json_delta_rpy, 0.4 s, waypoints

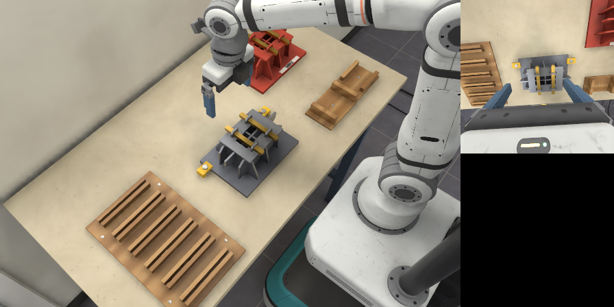R 461 131 219, -1 0 -100, -1 -100 0, 110. Camera 71 586 928, 35 -41 -85, -76 -64 0

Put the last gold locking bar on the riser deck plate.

{"done": true}
